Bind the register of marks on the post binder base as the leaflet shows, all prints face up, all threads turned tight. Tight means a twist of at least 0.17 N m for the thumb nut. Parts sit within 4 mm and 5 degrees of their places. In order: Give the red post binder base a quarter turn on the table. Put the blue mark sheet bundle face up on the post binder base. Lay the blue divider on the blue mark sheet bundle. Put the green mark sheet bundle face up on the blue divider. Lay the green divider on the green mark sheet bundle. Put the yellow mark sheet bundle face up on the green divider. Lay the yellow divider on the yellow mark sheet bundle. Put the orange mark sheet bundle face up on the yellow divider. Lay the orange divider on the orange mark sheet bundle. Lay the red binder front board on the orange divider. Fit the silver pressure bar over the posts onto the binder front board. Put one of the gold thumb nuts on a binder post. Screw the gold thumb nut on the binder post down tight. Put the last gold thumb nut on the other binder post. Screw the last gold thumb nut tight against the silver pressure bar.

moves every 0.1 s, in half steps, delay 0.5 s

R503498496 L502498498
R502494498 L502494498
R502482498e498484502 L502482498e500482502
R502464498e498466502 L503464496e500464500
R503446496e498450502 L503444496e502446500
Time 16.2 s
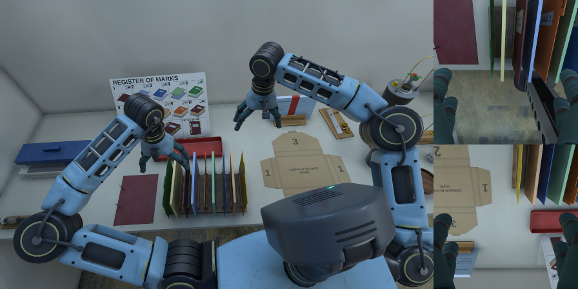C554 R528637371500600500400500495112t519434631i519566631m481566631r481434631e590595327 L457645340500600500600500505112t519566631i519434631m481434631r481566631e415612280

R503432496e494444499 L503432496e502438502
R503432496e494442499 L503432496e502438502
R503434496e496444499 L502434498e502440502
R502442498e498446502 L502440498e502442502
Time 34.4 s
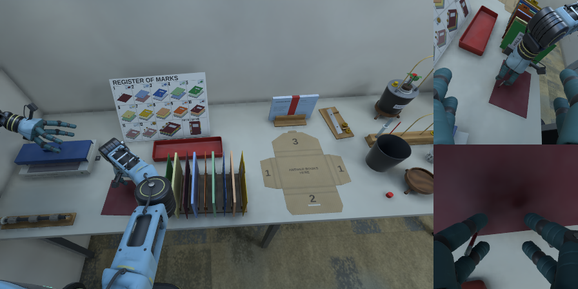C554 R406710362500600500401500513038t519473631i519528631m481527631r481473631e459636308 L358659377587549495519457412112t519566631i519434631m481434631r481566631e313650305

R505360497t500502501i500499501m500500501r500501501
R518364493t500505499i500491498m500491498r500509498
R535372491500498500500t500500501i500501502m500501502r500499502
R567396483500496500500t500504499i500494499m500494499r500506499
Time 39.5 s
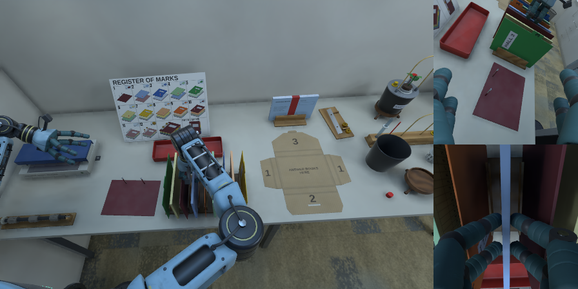C554 R473685350500600500400500499005t519490632i519512631m481511631r481489631e509624282 L372663368587549494519457412112t519566631i519434631m481434631r481566631e315660298

hold
Rt500530479i500458464m500458464
Rr500540465
hold
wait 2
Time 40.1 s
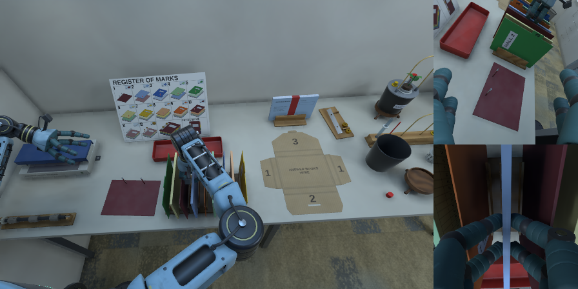C554 R473685350500600500400500498001t519492630i519509630m481509630r481492630e509624282 L372663368587549494519457412112t519566631i519434631m481434631r481566631e315660298

hold
R498496498
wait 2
R498462498e499484504
R500430502502500500500e502470502
R500400520514500501500
R500386541527500499500
R500382561537500499500
R499382573543500499500
R498384579547500500500
R497384581549500500500
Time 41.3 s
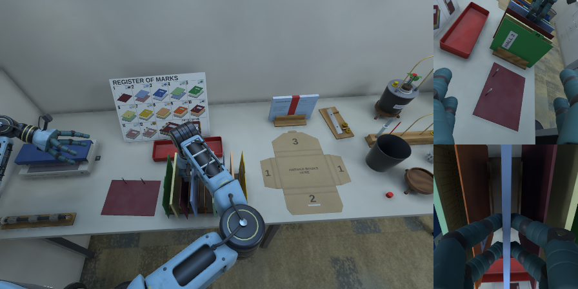C554 R473677351499600502400499498001t519493630i519509630m481509630r481492630e509621282 L372663368587549494519457412112t519566631i519434631m481434631r481566631e315660298

R498384579549500500500t500529480i500458463
R496388577549502500500
R488398569548504506500
R474418556547508512500
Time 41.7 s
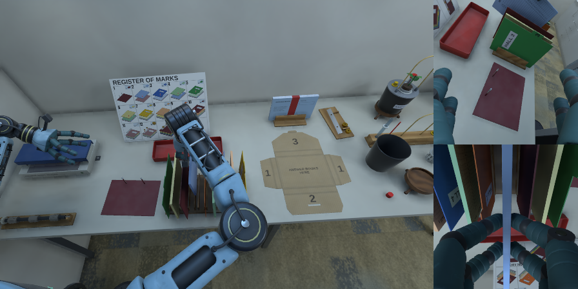C554 R473658363499597524400500498001t519493630i519509630m481509630r481492630e509616282 L372663368587549494519457412112t519566631i519434631m481434631r481566631e315660298

R455450529540514523500e506500493
R438484505533518529500e511510486
R427506487527520536500e514518482
R421518479524520540500e513524484
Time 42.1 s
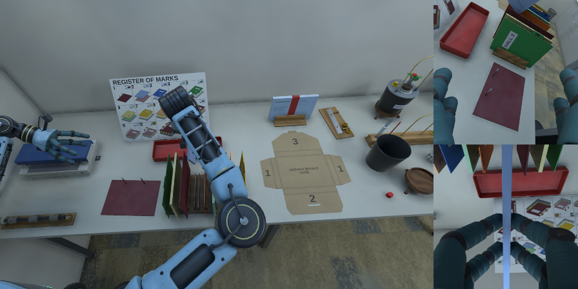C554 R473640377499587549400499499001t519493630i519509630m481509630r481492630e507613284 L372663368587549494519457412112t519566631i519434631m481434631r481566631e315660298

R419522477522520541500e509524486
R419522477522520541500
R419522475522520541500
R419522475522522541500
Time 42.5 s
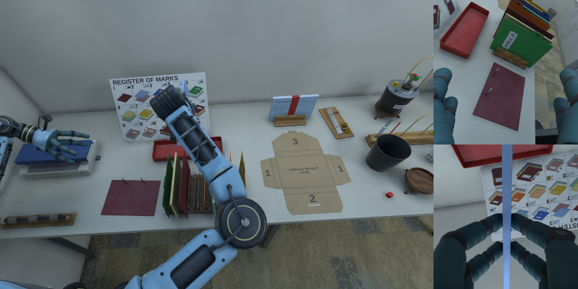C554 R464635381492575565401484507001t519493630i519509630m481509630r481492630e509614283 L372663368587549494519457412112t519566631i519434631m481434631r481566631e315659298

R417522475522522541500
R417522477522522541500
R417522477522520541500
R417522477522520541500
